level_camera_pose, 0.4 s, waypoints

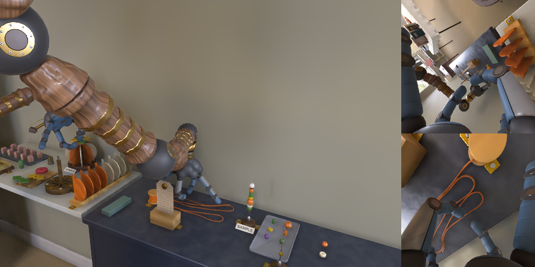R -37 726 1200, 0 100 0, 44 0 90, 26, tips 0 -22 163, 146 0 157, 0 23 163, -146 0 157. L -451 481 1151, 63 62 -46, -62 77 19, 18, tips 0 19 163, 146 0 157, 0 -19 163, -146 0 158. Base. Camera 746, 1 35 94, 100 -3 0
R491681550500600500544500590026t500500500i500500500m500500500r500500500 L387620538563562454438577519018t500500500i500500500m500500500r500500500 B500500500

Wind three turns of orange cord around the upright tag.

R491686550500600500544500590013t500508500i500499500m500493500 L387620538563562454438576519018r499500500
